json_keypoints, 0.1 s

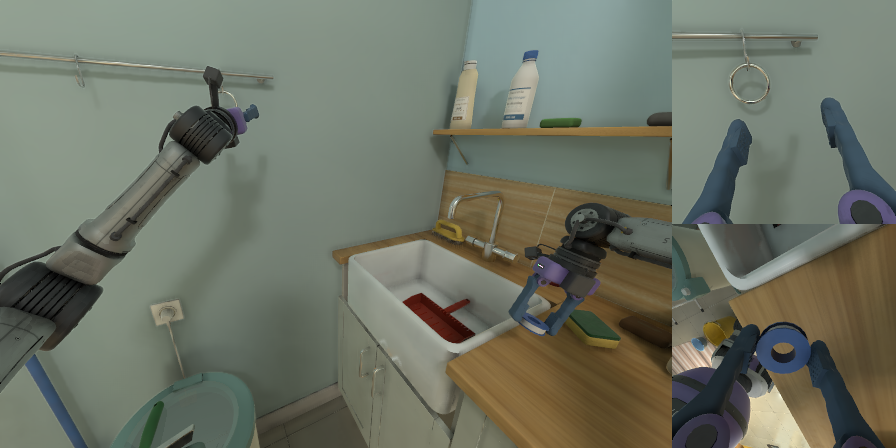R 618 -257 115, -14 30 -94, 1 -95 -31, 51. L 676 418 505, 92 34 21, 31 -93 18, 74. Camera 130 25 467, 90 25 -35, 26 -97 0
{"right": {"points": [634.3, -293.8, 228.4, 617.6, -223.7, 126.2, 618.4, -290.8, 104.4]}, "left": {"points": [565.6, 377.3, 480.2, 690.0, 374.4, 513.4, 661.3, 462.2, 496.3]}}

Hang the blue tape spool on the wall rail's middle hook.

{"right": {"points": [624.5, -272.5, 250.8, 601.2, -191.1, 159.4, 601.2, -251.3, 130.3]}, "left": {"points": [535.8, 356.7, 462.0, 658.0, 333.8, 496.0, 644.1, 424.8, 477.3]}}
